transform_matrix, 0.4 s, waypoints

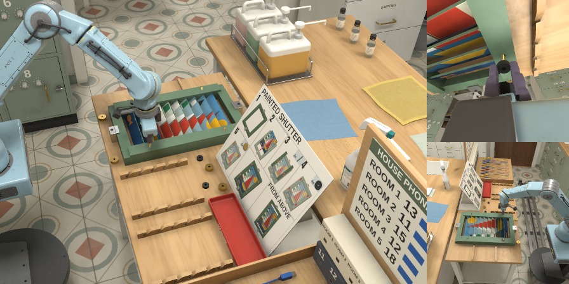R 574 -138 926, -1 0 -100, -13 -99 0, 19. Base. Camera 329 -1312 1968, 28 69 -67, 93 -36 2
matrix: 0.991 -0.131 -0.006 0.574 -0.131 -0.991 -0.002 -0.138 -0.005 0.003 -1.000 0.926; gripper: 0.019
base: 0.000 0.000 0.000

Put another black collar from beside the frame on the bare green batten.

matrix: 0.991 -0.131 -0.006 0.573 -0.131 -0.991 -0.002 -0.138 -0.005 0.003 -1.000 0.915; gripper: 0.000
